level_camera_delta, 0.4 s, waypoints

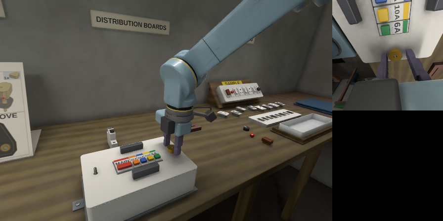R 39 243 364, 0 100 0, -56 0 83, 37. Camera 333, 2 35 94, 100 -6 0

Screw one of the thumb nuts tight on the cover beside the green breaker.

R500500503500487500487
